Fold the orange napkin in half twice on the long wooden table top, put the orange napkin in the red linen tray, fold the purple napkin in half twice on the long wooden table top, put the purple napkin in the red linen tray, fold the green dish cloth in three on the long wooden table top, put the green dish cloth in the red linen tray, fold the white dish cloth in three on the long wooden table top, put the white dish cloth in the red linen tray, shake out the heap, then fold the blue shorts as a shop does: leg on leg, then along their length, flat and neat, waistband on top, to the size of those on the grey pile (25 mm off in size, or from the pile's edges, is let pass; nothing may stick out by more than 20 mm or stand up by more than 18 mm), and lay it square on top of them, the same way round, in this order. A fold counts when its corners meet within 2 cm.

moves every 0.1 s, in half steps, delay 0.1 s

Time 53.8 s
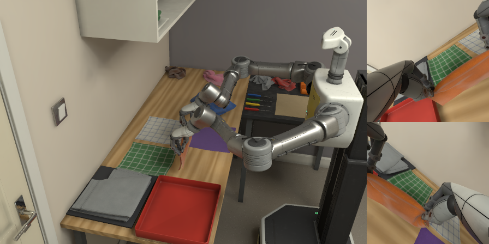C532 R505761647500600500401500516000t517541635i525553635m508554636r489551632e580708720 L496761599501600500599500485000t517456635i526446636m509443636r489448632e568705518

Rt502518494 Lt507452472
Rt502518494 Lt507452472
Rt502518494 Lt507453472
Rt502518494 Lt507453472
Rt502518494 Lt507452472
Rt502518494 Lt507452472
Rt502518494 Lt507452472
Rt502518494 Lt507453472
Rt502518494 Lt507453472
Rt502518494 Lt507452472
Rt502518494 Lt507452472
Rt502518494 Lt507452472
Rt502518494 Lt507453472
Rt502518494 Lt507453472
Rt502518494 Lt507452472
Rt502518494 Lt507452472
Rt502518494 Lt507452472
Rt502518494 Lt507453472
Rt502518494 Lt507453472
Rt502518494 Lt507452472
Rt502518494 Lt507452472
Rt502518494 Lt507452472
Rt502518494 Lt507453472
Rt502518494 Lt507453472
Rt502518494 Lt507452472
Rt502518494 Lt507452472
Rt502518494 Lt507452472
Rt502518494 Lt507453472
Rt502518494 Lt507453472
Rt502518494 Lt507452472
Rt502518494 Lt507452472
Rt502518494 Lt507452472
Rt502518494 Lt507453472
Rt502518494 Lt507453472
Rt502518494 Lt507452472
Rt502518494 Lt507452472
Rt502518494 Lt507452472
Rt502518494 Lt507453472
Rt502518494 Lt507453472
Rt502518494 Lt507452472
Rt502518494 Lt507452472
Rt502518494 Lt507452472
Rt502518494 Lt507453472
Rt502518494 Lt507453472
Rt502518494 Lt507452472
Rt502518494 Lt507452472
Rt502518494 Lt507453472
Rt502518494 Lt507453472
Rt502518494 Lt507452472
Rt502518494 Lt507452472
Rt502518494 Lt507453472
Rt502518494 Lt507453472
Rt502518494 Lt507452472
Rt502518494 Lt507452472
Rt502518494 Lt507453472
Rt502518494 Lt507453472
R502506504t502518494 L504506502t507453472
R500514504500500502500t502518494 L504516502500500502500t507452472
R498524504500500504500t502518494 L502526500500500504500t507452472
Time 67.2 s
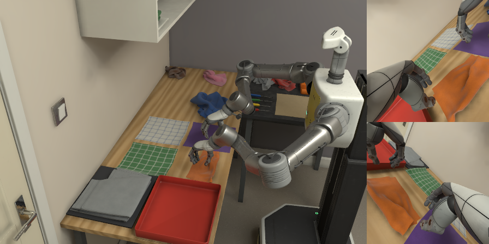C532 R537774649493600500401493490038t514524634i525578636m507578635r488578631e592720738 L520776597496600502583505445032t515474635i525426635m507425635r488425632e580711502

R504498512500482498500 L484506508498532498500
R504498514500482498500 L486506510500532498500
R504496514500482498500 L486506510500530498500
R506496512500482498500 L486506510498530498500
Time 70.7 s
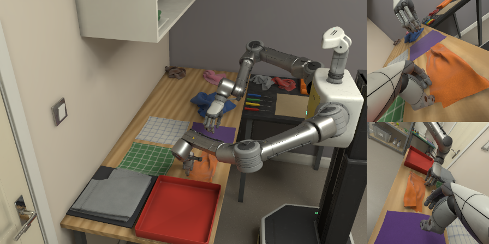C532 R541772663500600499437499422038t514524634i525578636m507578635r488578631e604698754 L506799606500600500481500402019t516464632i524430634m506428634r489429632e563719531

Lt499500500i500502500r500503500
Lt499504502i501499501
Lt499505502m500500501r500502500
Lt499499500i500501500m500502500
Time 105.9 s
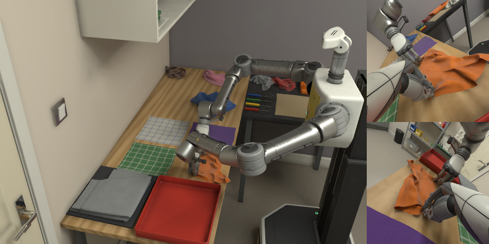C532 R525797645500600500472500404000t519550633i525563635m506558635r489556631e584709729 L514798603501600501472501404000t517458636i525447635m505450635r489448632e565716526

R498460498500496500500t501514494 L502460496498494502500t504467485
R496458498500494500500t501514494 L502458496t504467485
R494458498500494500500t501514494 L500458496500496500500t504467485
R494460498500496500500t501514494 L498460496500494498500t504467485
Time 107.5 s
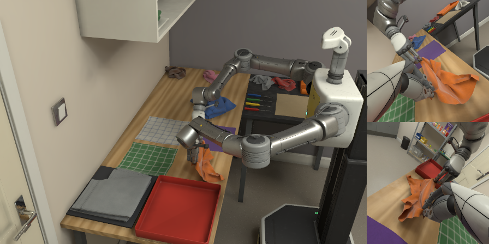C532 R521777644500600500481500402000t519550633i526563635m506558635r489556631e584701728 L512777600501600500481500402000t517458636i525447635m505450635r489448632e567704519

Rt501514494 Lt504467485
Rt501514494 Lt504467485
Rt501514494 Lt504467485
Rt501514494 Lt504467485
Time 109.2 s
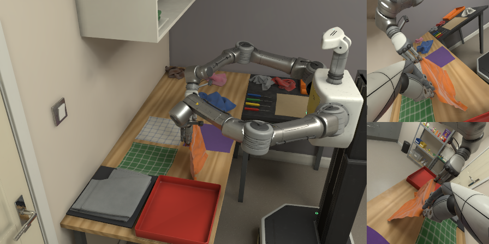C532 R511743645500600499484499401000t519550633i526563635m506559635r489556631e582687723 L504743599501600500485501401000t517458636i525447635m505450635r489448632e566689522

R488434504t501514494e494476478 L488434502t504467485
R492444504t501514494e494474478 L490442500t504467485
R496456502t501514494 L494454500t504467485
R498468502t501514494 L496468500t504467485
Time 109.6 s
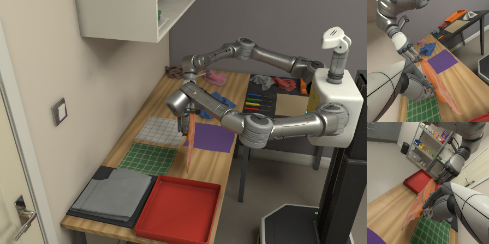C532 R508731645500600499484499401000t519551633i526563635m506559635r489556631e582681720 L501731599501600500485501401000t517458636i525447635m505450635r489448632e566684525

R500482502t501514494 L498482502t504467485
Rt501514494 Lt504467485
Rt501514494 Lt504467485
Rt501514494 Lt504467485
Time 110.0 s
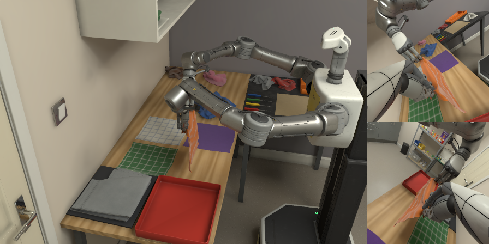C532 R508729645500600499484499401000t519551633i526563635m506559635r489556631e582680720 L501729599501600500485500401000t517458636i525447635m505450635r489448632e565683526

Rt501514494 Lt504467485
Rt501514494 Lt504467485
Rt501514494 Lt504467485
R504498504t501514494 Lt504467485
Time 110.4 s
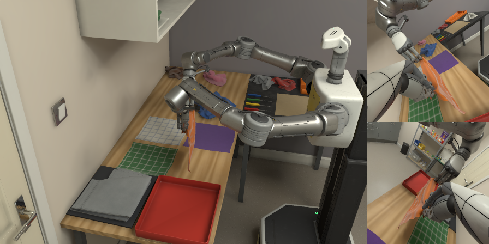C532 R508729645500600500484500401000t519551633i526563635m506559635r489556631e582680720 L501729599501600500485500401000t517458636i525447635m505450635r489448632e565683526

Rt501514494 Lt504467485
R504498502t501514494 Lt504467485
Rt501514495 Lt504467485
Rt501514495 Lt504467485
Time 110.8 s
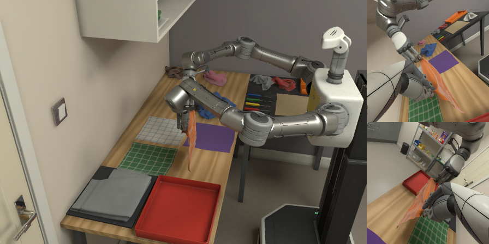C532 R508729645500600500484499401000t519551633i526563635m506559635r489556631e582680720 L501729599501600500485500401000t517457636i525447635m505450635r489448632e565683526

Rt501514494 Lt504467485
Rt501513494i498491497 Lt504467485
Rt501513494 Lt504467485
Rt501513494 Lt504467485
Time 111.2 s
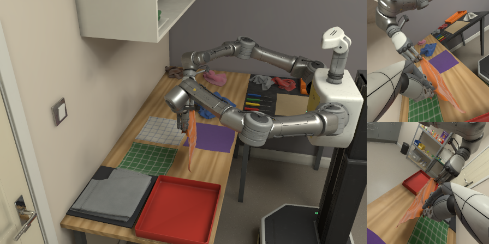C532 R508729645500600500484500401000t519551633i525564635m506559635r489556631e582680720 L501729599501600500485500401000t517457636i525447635m505450635r489448632e565683526

Rt501513494 Lt504467485
Rt501513494 Lt504467485
Rt501513495 Lt504467485
R504502502t501513495 L506502500t504467485
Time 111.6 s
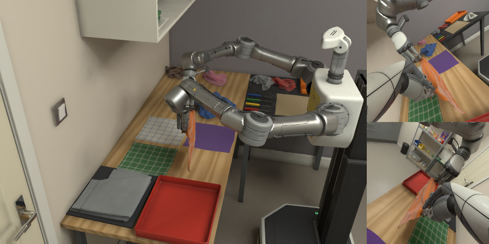C532 R508729645500600500484500401000t519551633i525564635m506559635r489556631e582680720 L501729599501600500485500401000t517457636i525447635m505450635r489448632e565683526

R508510502t501513495 L508508500t504467485
R512518500t501513494 L512518500t504467485
R516526500t501513494 L516526500t504467485
R520532500t501513494 L520530500t504467485
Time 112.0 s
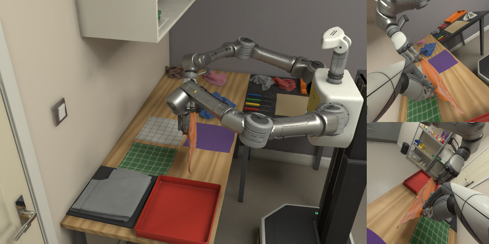C532 R510733645500600500484500401000t519551633i525564635m506559635r489556631e582682721 L502733599501600500485500401000t517457636i525447635m505450635r489448632e566685524

R526532498t501513494 L524532498t504467485e504512488
R530532498t501513495 L528532498t504467485e508510484
R532530498t501513495 L532530498t504467485e508508484
R534530496t501514494 L536528496t504467485
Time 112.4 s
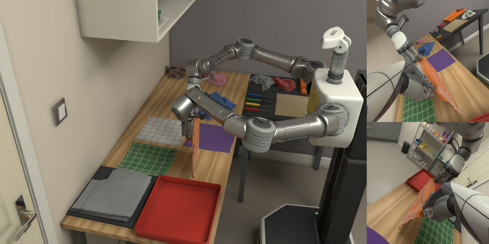C532 R515741644500600500484500401000t519551633i525564635m506559635r489556631e584684726 L508741598501600500485500401000t517458636i525447635m505450635r489448632e568687519

R536528496t501513494e506508514 L538528496t504467485
R538528496t501513494e506506514 L538528494t504467485
R538526496t501513494e506508514 L538526496t504467485
R536526496t501513494e506506512 L536526496t504467485
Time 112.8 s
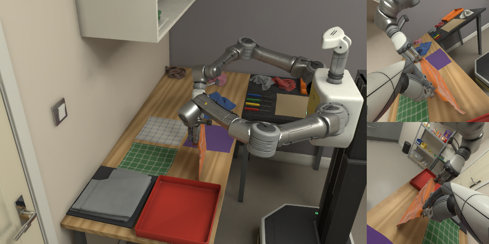C532 R522747643500600500484500401000t519551633i525564635m506559635r489556631e586685729 L515747597501600500485500401000t517458636i525447635m505450635r489448632e572688513

R536528496t501513495 L536528498t504467485
R536530496t501514495 L536528496t504467485
R536530498t501514494 L536528496t504467485
R534530498t501513494 L534528496t504467485
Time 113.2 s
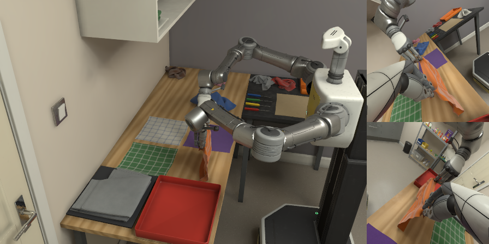C532 R530753642500600500484500401000t519551633i525564635m506559635r489556631e587686732 L522753596501600500485500401000t517458636i525447635m505450635r489448632e575690509

R534530498t501513494 L534528496t504467485
R534530496t501513494 L534530496t504467485
R534530496t501513494 L534530496t504467485
R532528496t501513494 L532528496t504467485
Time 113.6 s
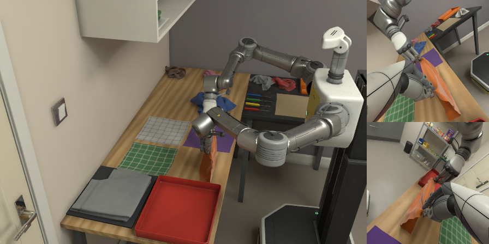C532 R536760641500600500484500401000t519551633i525564635m506558635r489556631e588688735 L529760595501600500485500401000t517458636i525447635m505450635r489448632e577692505

R530526498t501514494e500506502 L530526498t504467485
R526522500t501514495 L524522498t504467485
R518516500t501514494 L518516498t504467485
R512510500t501514494 L512508500t504467485
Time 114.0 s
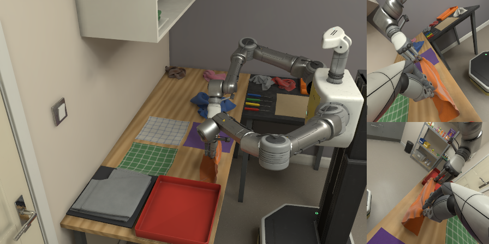C532 R541765640500600500484500401000t519551633i525564635m506558635r489556631e589688735 L534765594501600500485500401000t517458636i525447635m505450635r489448632e579693503

Rt501513494 Lt504467485
Rt501513494 L504498502t504467485
Rt501513494 Lt504467485
Rt501513494 Lt504467485
Rt501514494 L502498500t504467485
R504498500t501514494 Lt504467485
R508502500t501514494 L508502500t504467485
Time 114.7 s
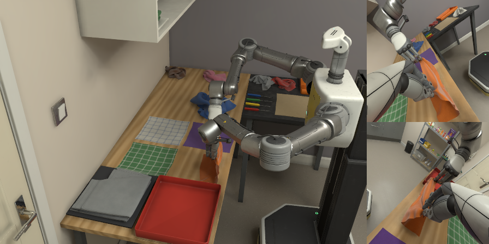C532 R542766640500600500484500401000t519551633i525563635m506558635r489556631e589688736 L534766594501600500485500401000t517458636i525447635m505450635r489448632e579693503

R514508498t501514494 L514508498t504467485
R520518498t501514494 L518516496t504467485
R522524496t501514494 L520522496t504467485e502502498
R518530496t501514494 L518528496t504467485e498508502
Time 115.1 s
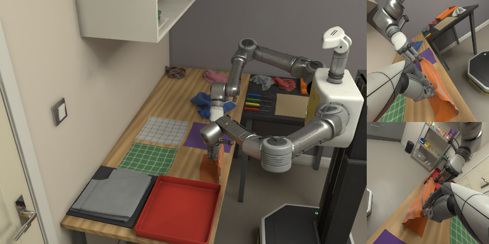C532 R545769639500600500484500401000t519551633i525564635m506558635r489556631e589690736 L537769593501600500485500401000t517458636i525447635m505450635r489448632e580694502

R510532496t501514494 L510532496t504467485
R502536496t501514494e490518488 L502536496t504467485
R494538496t501514494e486522482 L494540496t504467485
R488536496t501514494 L490538498t504467485
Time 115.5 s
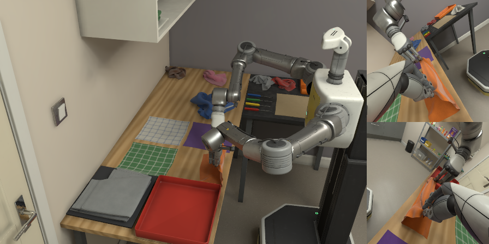C532 R545777638500600500484500401000t519551633i525563635m506558635r489556631e587694734 L538777592501600500485500401000t517458636i525447635m505450635r489448632e580697502

R486534502t501514494 L486534500t504467485
R484532504t501514494 L482530504t504467485
R478528504t501514494 L478526506t504467485
R474524506t501514494 L476524504t504467485
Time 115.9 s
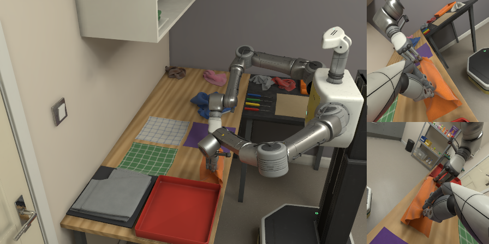C532 R540784638500600500484500401000t519551633i525563635m506558635r489556631e586699732 L533784592501600500485500401000t517458636i525447635m505450635r489448632e577702504

R476520506t501514494 L474520504t504467485
R480514504t501514494 L478514504t504467485
R486508504t501514494 L486508504t504467485
R494504502t501514494 L494502502t504467485
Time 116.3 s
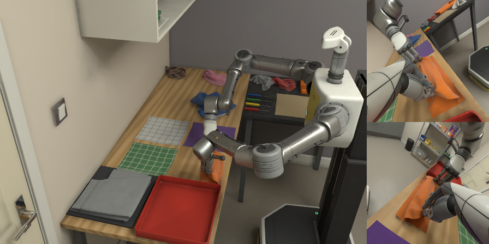C532 R536788639500600500484500401000t519551633i525563635m506558635r489556631e585703730 L528788593501600500485501401000t517458636i525447635m505450635r489448632e575706507

Rt501514494 Lt504467485
R502498502t501514494 L502498502500500502500t504467485
Rt501514494 Lt504467485
Rt501514494 Lt504467485
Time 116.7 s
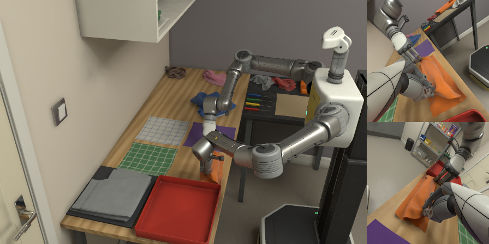C532 R535788639500600500484500401000t519551633i525563635m506558635r489556631e585703730 L528788593500600500485501401000t517458636i525447635m505450635r489448632e575706508

R504492500t501514494 L506492500t504467485
R508484500t501514494 L508484500t504467485
R514474500t501514494 L512474500t504467485
R518468500t501514494 L516468498t504467485
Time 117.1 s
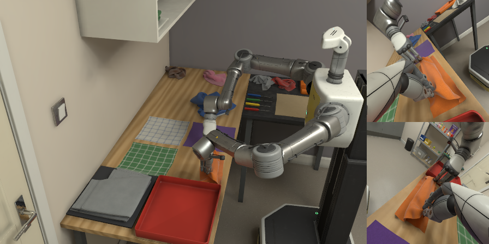C532 R536785639500600500484500401000t519551633i525563635m506558635r489556631e585701731 L529785593500600500485501401000t517458636i525447635m505450635r489448632e576704506

R522466498t501514494e502472502 L522464498t504467485
R526464498t501514494e504474504 L526464498t504467485e506476490
R528466498t501514494e506476508 L526466496t504467485
R530468498t501514494e506480508 L528466498t504467485
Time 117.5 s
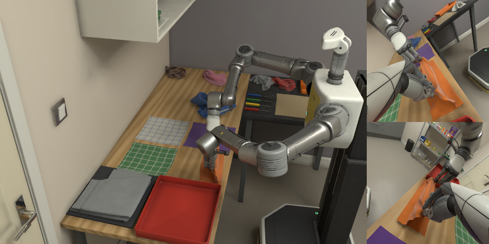C532 R541778638500600500484499401000t519551633i525563635m506558635r489556631e586695733 L534778592500600500485500401000t517458636i525447635m505450635r489448632e578699503

R532476496t501514494 L532474498t504467485
R534476496t501514494 L534476498t504467485
R536480496t501514494 L536478496t504467485
R540482496t501514494 L538480496t504467485
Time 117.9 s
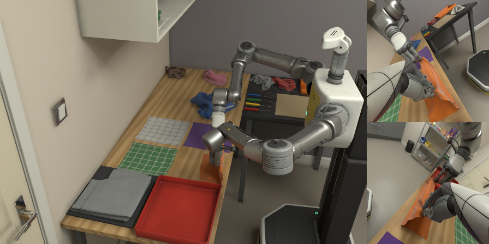C532 R547773637500600500484500401000t519551633i525563635m506558635r489556631e588692735 L540773591500600500485500401000t517458636i525447635m505450635r489448632e582695499

R540484496t501514494 L538484496t504467485
R536488498t501514494 L536488496t504467485
R530492498t501514494 L530492498t504467485
R524494498t501514494 L522494498t504467485
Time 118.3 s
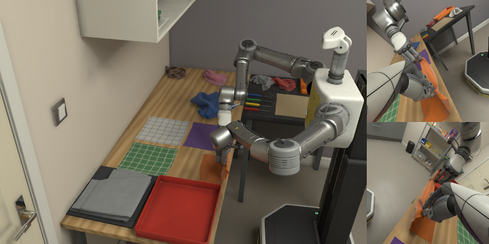C532 R555771636500600500484500401000t519551633i525563635m506558635r489556631e590690737 L547771590500600500485500401000t517458636i525447635m505450635r489448632e586693496

R514496498t501514494 L514496498t504467485
Rt501514494 Lt504467485
Rt501514494 Lt504467485
R504500502t501514494 Lt504467485
Rt501514494 Lt504467485
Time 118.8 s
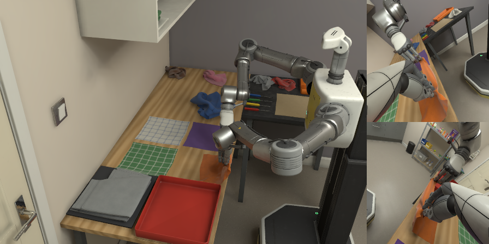C532 R556771636500600500484500401000t519551633i525563635m506558635r489556631e590690738 L549770590500600500485501401000t517458636i525447635m505450635r489448632e587693495

Rt501514494 L504498502t504467485
R510500500t501514494 L510500500t504467485
R520504498t501514494e498498496 L520504498t504467485
R526510496t501514494e498506498 L526508498t504467485
R526514496t501514494e500518504 L526514496t504467485
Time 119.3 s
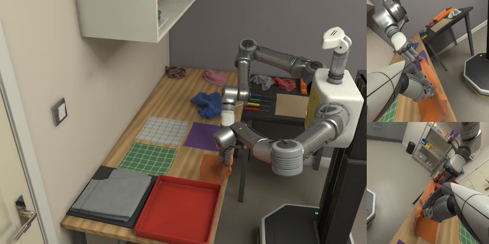C532 R558771635500600500484500401000t519551633i525563635m506558635r489556631e590691738 L551771590500600500485500401000t517458636i525447635m505450635r489448632e588693494

R520520498t501514494 L518518498t504467485
R508522500t501514494 L508522500t504467485e494506504
R492522502t501514494 L492522504t504467485
R480522504t501514494 L480520504t504467485
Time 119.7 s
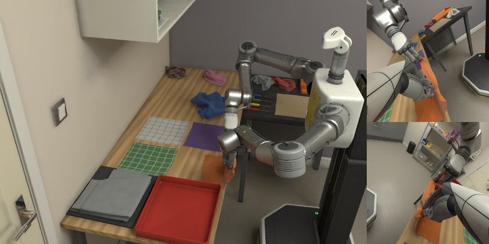C532 R561776635500600500484500401000t519551633i525563635m506558635r489556631e590695738 L554776589501600500485500401000t517458636i525447635m505450635r489448632e588694494

R474518506t501514494 L474518504t504467485
R472512506t501514494 L472514506t504467485
R470508506t501514494 L470510506t504467485
R468508506t501514494 L468508506t504467485
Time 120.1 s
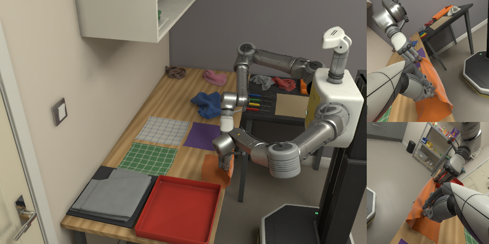C532 R555780636500600500484500401000t519551633i525563635m506558635r489556631e588696736 L548780590501600500485501401000t517458636i525447635m505450635r489448632e584697497

R466508506t501514494 L466506506t504467485
R466508506t501514494 L466508506t504467485
R468508506t501514494 L466510506t504467485
R470510506t501514494 L468510506t504467485
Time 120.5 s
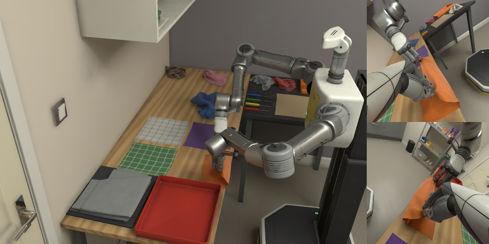C532 R547782637500600499484500401000t519551633i525563635m506558635r489556631e587697733 L540782591501600500485501401000t517458636i525447635m505450635r489448632e580700501

R470514506t501514494 L470512506t504467485
R472516506t501514494 L472514506t504467485
R474518506t501514494 L474518506t504467485e480512522
R474520506t501514494e490518484 L474520506t504467485
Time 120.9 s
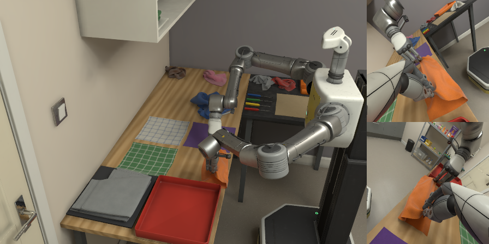C532 R540785638500600499484500401000t519551633i525563635m506558635r489556631e585700731 L533785592501600501485501401000t517458636i525447635m505450635r489448632e577703505

R474520506t501514494 L474520506t504467485
R474520506t501514494 L476520504t504467485
R476522504t501514494 L476522504t504467485
R478522504t501514494 L476522504t504467485
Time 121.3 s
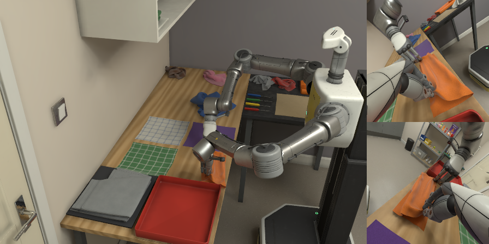C532 R534790639500600499484499401000t519551633i525563635m506558635r489556631e584704728 L527790593501600501485501401000t517458636i525447635m505450635r489448632e574707509

R480522506t501514494 L478520504t504467485
R482520504t501514494 L482518504t504467485
R486516504t501514494 L488516504t504467485
R492510504t501514494 L492512504t504467485
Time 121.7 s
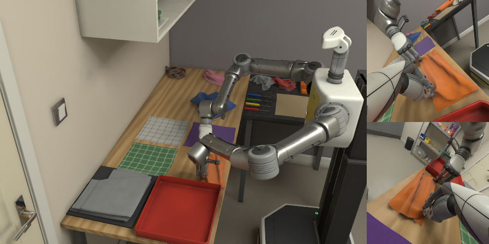C532 R530795639500600499484499401000t519551633i525563635m506558635r489556631e583709726 L522795594501600501485501401000t517458636i525447635m505450635r489448632e572711512

R498504502t501514494 Lt504467485
Rt501514494 Lt504467485
Rt501514494 Lt504467485
Rt501514494 L502498500t504467485
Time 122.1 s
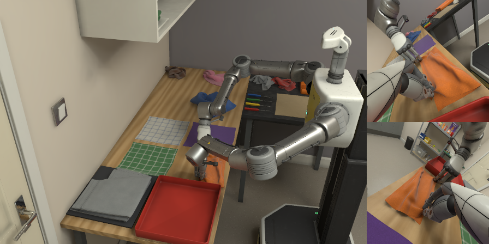C532 R529796640500600500484500401000t519551633i525563635m506558635r489556631e583709726 L522796594501600500485501401000t517458636i525447635m505450635r489448632e572712513

Rt501514494 Lt504467485
R502500502t501514494 L502500500t504467485
R504502502t501514494 L504502500t504467485
R506504500t501514494 L506504500t504467485
R506506500t501514494 L506506500t504467485
